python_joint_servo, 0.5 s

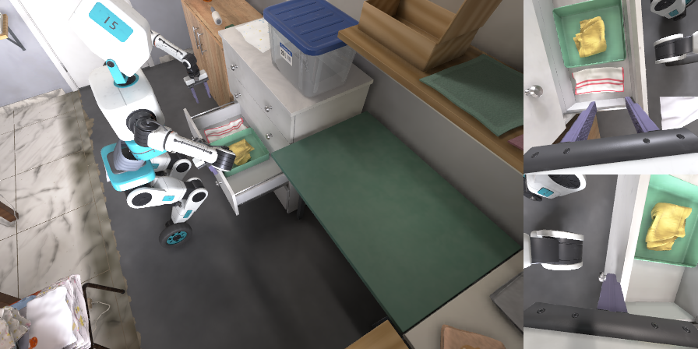R joints 66 42 -124 125 31 -67 18, 279 -174 158, 18 -1 -98, 98 -4 18, 0. L joints 99 54 -116 114 83 -68 -32, 430 248 322, 9 0 -100, -100 4 -9, 68. Torso joints 178. Base. Camera 57 -1156 1452, 27 52 -81, 86 -51 -4
right.servo_j([1.158, 0.730, -2.166, 2.189, 0.541, -1.178, 0.308])
right.gripper.move(0.000)
left.servo_j([1.723, 0.939, -2.031, 1.984, 1.440, -1.181, -0.551])
left.gripper.move(0.068)
torso.move(0.178)
base.move(0.000, 0.000, 0.000)

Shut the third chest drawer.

right.servo_j([1.155, 0.731, -2.144, 2.128, 0.443, -1.166, 0.308])
left.servo_j([1.723, 0.938, -2.031, 1.983, 1.441, -1.181, -0.551])
